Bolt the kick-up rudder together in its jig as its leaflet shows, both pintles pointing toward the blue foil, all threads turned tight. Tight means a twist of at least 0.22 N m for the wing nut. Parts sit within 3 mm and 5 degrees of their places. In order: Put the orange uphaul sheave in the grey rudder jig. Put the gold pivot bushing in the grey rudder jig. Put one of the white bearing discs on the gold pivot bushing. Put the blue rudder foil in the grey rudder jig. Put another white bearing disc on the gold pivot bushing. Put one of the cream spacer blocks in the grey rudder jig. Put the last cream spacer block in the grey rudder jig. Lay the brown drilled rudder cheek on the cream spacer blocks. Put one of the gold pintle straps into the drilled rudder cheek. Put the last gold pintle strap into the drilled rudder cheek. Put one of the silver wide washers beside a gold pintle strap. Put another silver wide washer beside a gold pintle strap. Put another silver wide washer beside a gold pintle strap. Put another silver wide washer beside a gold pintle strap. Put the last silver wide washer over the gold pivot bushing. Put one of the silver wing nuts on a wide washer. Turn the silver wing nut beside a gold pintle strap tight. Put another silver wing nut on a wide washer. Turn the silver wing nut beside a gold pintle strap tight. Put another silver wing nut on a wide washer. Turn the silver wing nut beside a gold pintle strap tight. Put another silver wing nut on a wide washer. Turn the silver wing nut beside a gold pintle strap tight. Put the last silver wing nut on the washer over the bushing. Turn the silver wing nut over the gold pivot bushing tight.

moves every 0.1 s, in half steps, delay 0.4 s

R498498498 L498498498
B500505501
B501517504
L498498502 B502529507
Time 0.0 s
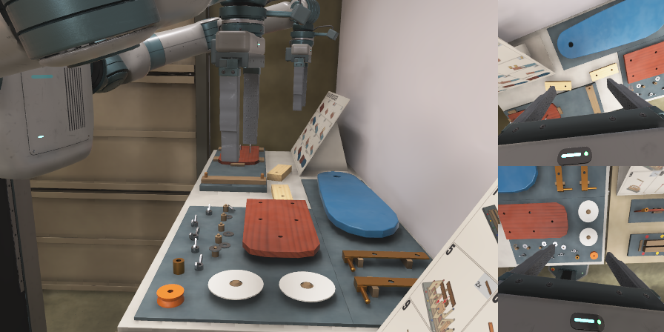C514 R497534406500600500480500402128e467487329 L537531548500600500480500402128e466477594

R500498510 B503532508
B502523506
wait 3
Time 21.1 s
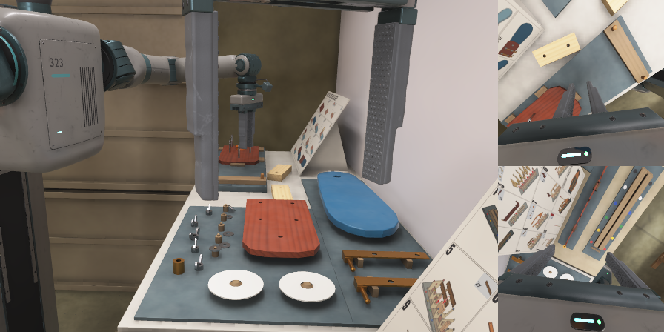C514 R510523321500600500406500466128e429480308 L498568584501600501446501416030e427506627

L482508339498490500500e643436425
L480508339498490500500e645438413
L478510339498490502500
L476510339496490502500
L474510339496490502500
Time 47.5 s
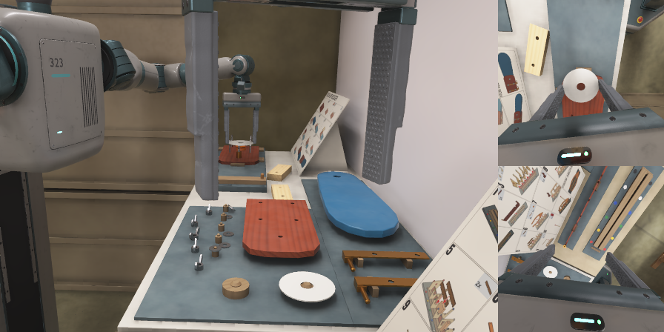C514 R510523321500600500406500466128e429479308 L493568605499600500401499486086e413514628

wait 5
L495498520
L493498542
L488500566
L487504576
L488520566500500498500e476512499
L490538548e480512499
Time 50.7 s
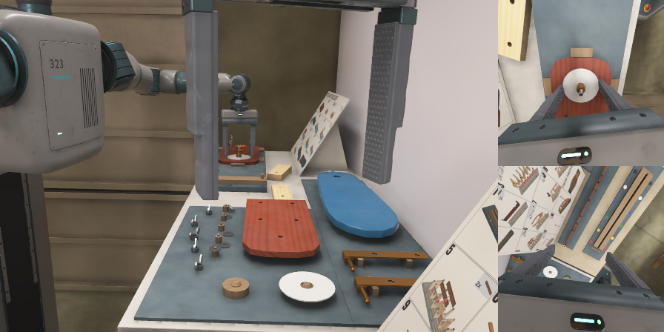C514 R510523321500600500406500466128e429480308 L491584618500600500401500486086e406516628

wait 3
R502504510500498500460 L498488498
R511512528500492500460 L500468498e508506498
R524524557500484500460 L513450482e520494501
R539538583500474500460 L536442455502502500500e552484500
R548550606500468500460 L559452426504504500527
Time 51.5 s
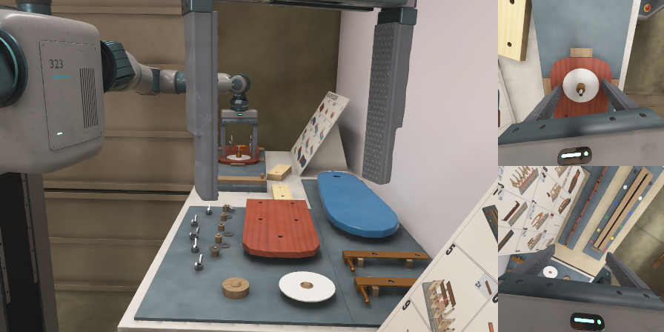C514 R509523321500600500406500466128e429480308 L491584618500600500401500486101e406516628

R558558620500464500460 L580468403508506500500
R560560626500462500460 L588484391508506500500
R559562630502462500481 L592494385508508500500
R559560632502460498500 L594500385506506500500
R557562632502460498500 L598502385506508498500
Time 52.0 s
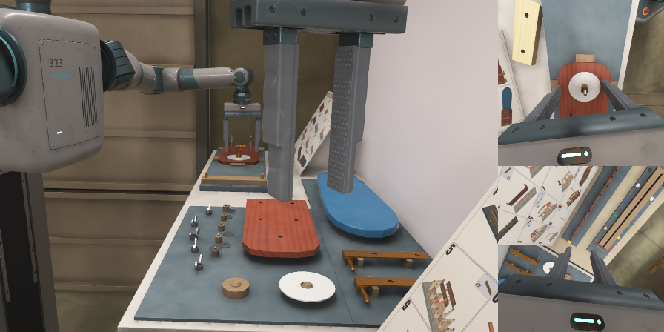C514 R514527332500600500410500456048e435480311 L495577613500600500401500486102e412515628

R559562632502460498500e586520567 L604502390506506498500
R559562632500462498500 L608502392506508498500
R559560630500462500500 L610504396506508498500e649446429
R559560632500462500500 L612502398506508498500e649452417
R559560630502460500500 L614502400506506498500e645456407
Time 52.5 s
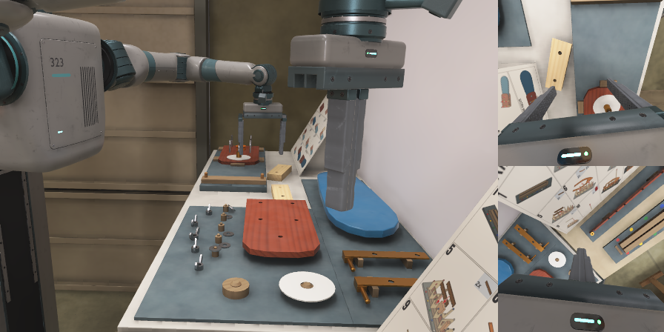C514 R526539357500600500424499435000e451484320 L513576592499600506400500491128e436502625

R559560632502460498500 L616502402506506498500e640462399
R559562630502460498500 L618502404506506498500e636476391
R559562632500462498500 L619502406506508498500e628484385
R559562630500462498500 L617500408506508498500e620494380
R559560632500462498500 L611502414506508498500e608498380
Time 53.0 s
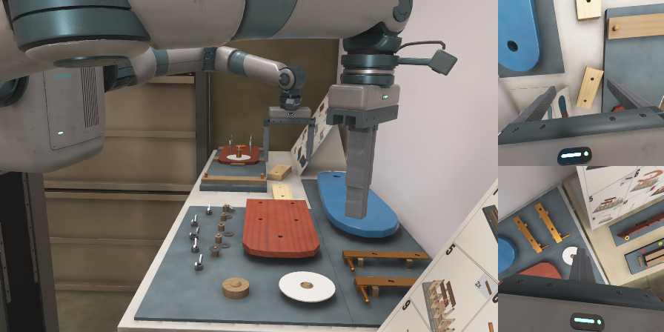C514 R538551382499600499443499418000e467488335 L534577573500599511400500495128e464492612

R559560632500460498500 L597500425506506498500
R559560630500460498500 L576500441
R557560628500462498500 L551498460504504498500
R556556624500464498500 L529498477502502498500
R546548608500468498500
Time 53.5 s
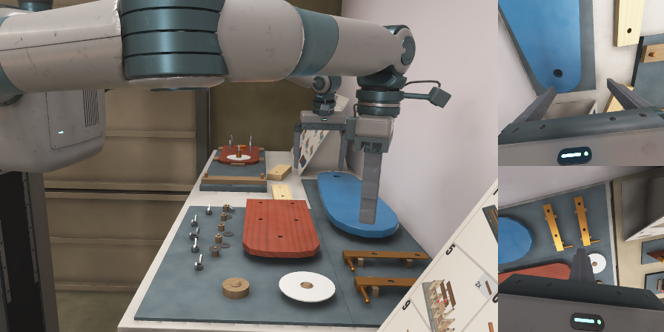C514 R550563407499600500466499406000e482494356 L557578556500599515400500500128e488488591

R537538585500474498500
R524526555500482496500
R513514528
hold
hold
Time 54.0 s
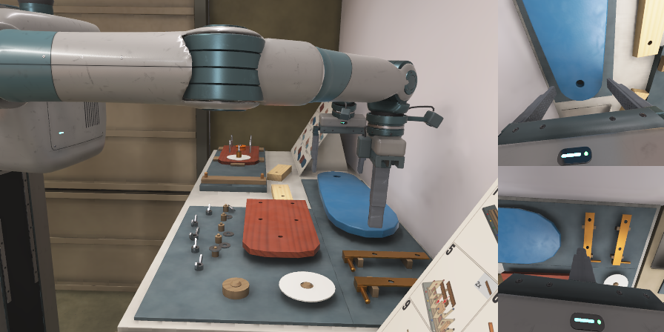C514 R562575431499600500490500401000e491502384 L568578548500599517400500502128e497489579

R498498500
hold
hold
hold
hold
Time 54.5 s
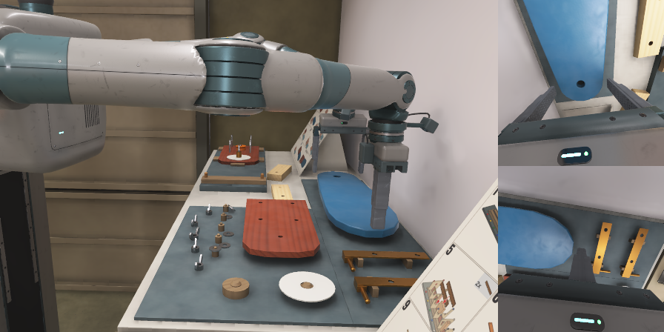C514 R565578438500600500498500400000e492504393 L568578548501599517400500502128e497489579

R496498494
hold
hold
hold
hold
R500514504502500502500 L498514498
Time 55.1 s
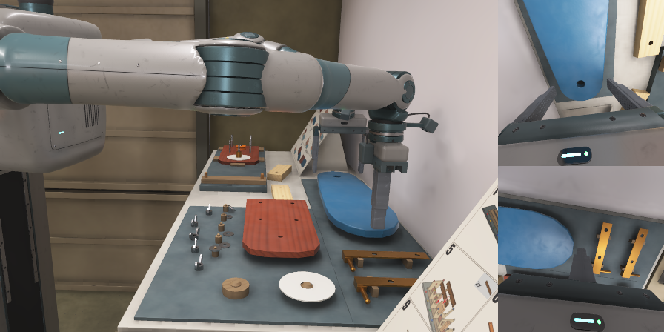C514 R565578438500600500498500400000e492504393 L568578548501599517400500502128e497489579

R502528510 L500528496
R502542512 L500540496
R500544508 L502540498
R498534504 L498528498
L498516498
hold
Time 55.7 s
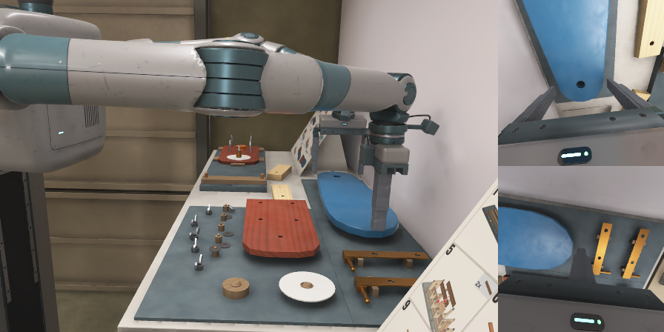C514 R565580438500600500498500400000e492506394 L568580548501599517400500502128e497490579

R496500498
hold
hold
L498496500500500500460
L496496500500500500460
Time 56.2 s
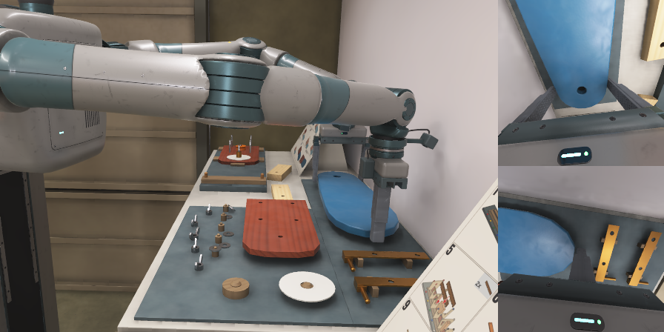C514 R566586440499600500498500400000e492509397 L568586547501599517400500502128e498493578

L498496498500500500460
L496496498500500500490
R496498502 L498496498500500500490
R496498508 L496496498500500500490
R496498514
R497498518
R497486516 L498484498
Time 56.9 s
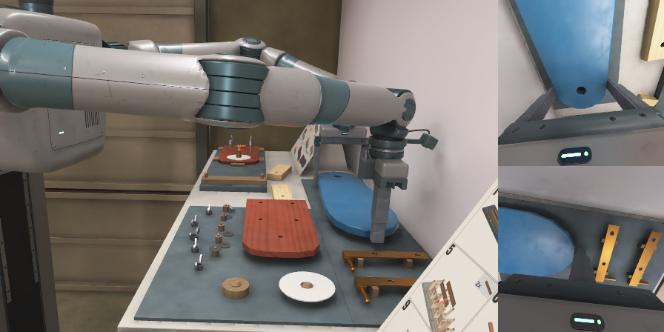C514 R566586440499600500498500400000e492509397 L569586547501599517400500502123e498493578

R496466512 L498464498e504486492
R479446519 L482444505e490474512
R451430532 L453430520e469460539
R418432551 L419432537
R392444566 L392446554
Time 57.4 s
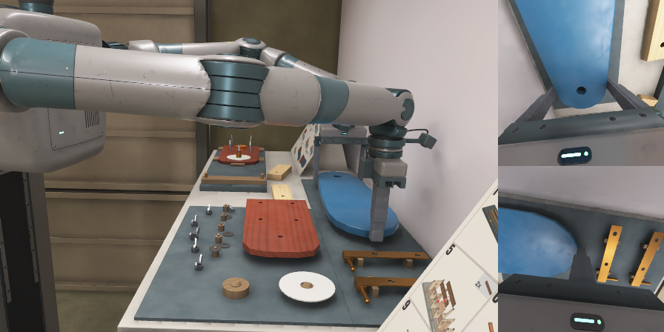C514 R566586441499600500498500400000e492509399 L568586548501599517400500502123e498493578

R375460576 L378460564
R369472579 L372472567
R365478579 L370476567e396504598
R365478579 L368478567
R365478579 L366478567
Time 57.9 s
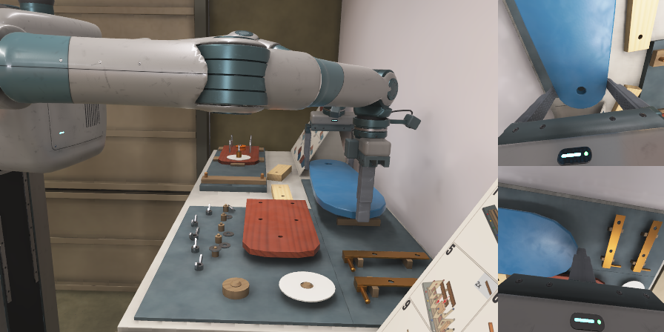C514 R557577447500600499497499400000e492503392 L560576553501598518400501502123e490487588

R365478579 L366480567
R365480581 L365480569
R365480581 L365480569
R365482581 L367480569
R365480579 L365482569
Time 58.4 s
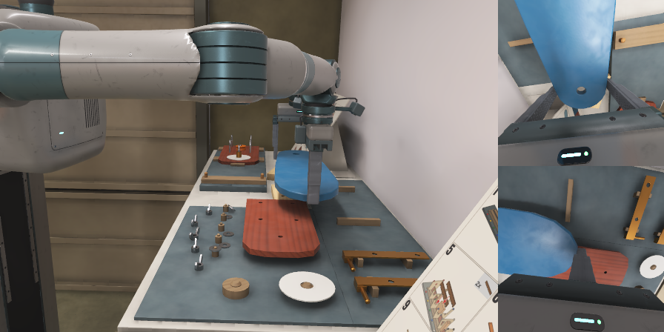C514 R536573460500600499497499400000e492500387 L539573566501598518400501502123e469488608

R367480577e504484556 L370482567
R375480576 L376482564
R392484566 L392484554500500502500e383568524
R414486553 L414486541
R441490536 L441490524
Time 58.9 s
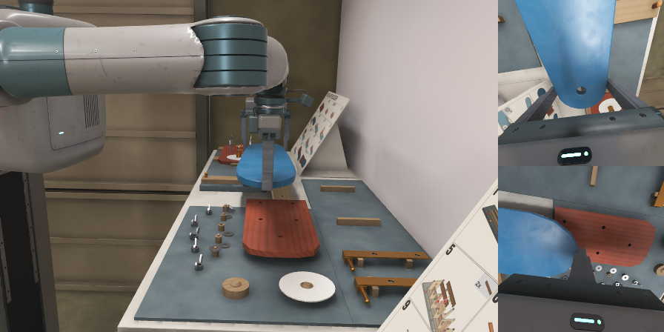C514 R509570476500600499497499400000e492498393 L511570582501598518400501502123e443498622

R465492521 L466492511
hold
hold
hold
hold
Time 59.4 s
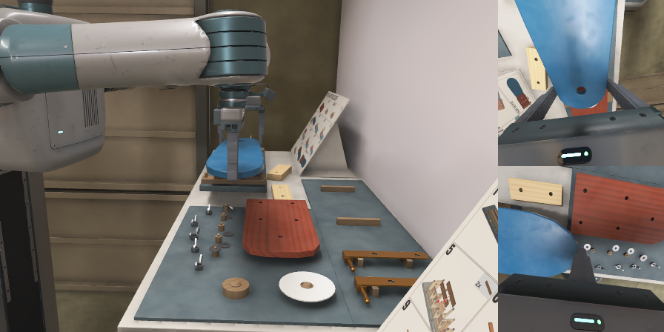C514 R490568487500600499497499400000e492495402 L492568593501598518400501502123e421511627

hold
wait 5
R499494522 L498496512
R498496542 L499496530
R500496564 L498496552
R501496578 L500496566
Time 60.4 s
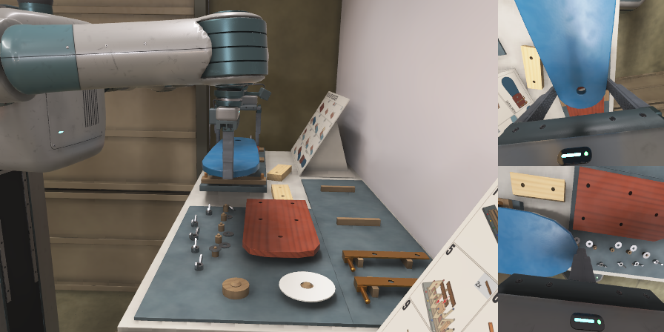C514 R488568488499600499498499400000e493495403 L491568594500598518400500502123e419512627

R503496586 L499496574
R503498588 L499496576
R501502586 L499500576
R501508580 L498506568500500500500
R500524560 L498524548
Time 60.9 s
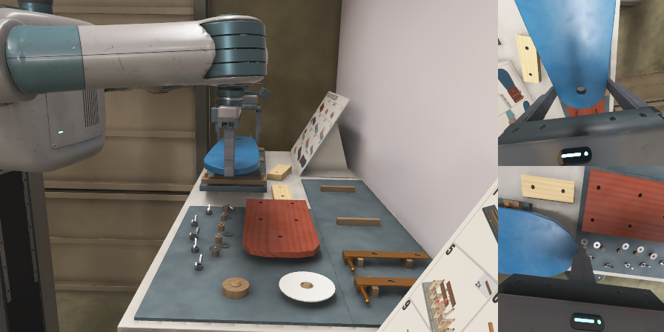C514 R488568494499600499498499400000e492495410 L491568601500598518400500502123e416514628

R501538538 L497538526
R499546518 L498546508
R498542508 L498542498
R498534506 L498534494
R496526506 L496524494
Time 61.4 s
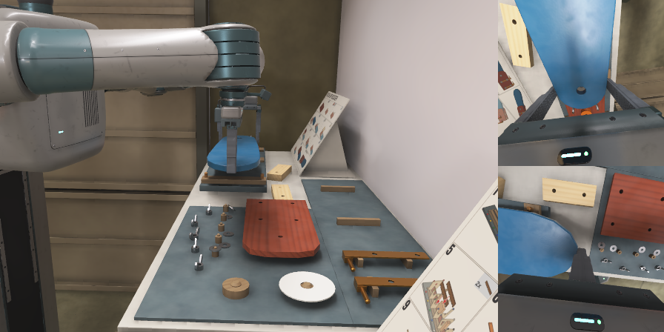C514 R489571510499600499498499400000e491497425 L491570616500598518400500502123e410516628

L496514494
hold
R498500504
hold
hold
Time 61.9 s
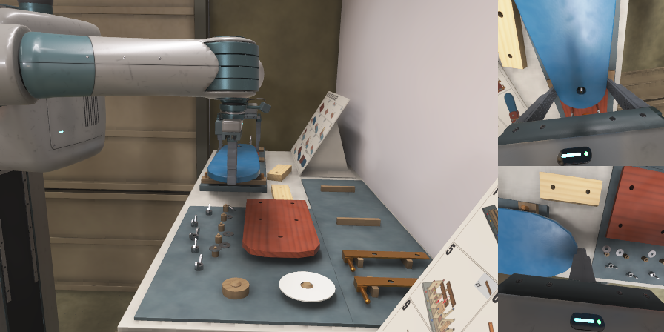C514 R489578511499600499498499400000e490502426 L491578617500598518400500502123e409516628

hold
R498504504 L498504492
R498514504 L498514492
R498520504 L498520492
R496520504 L498520494
R496512506 L498512494
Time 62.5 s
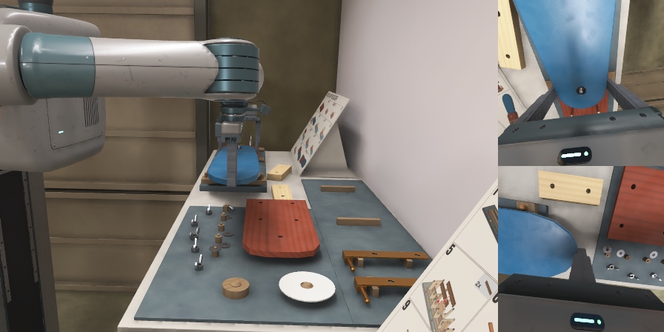C514 R489580511499600499498499400000e490503426 L491579617500598518400500501123e409516628

hold
hold
R498498504
hold
hold
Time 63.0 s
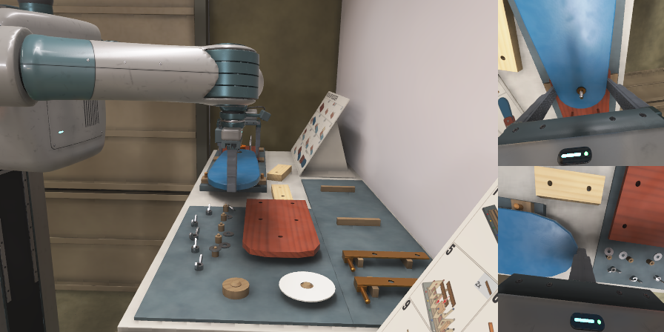C514 R489584511499600499498499400000e490505427 L491583617501598518400500502123e409515628

L498496492498500500510
hold
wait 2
R498498494 L498486500
R497498482 L498466500
R497486476 L501444484
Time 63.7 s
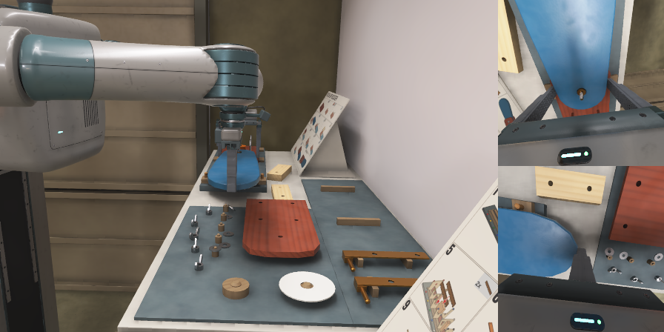C514 R489584511499600500498500400000e490505427 L491583616501598517400500502128e409515628

R497466478 L504430454500502500500e530492499
R495442472500502500500 L511436416498504500472e546484500
R492424452500506500500 L516454385498504502500e570470499
R487424421500510500500 L519476363496506502500e582458497
R480434391500514500500 L519490351e596452491
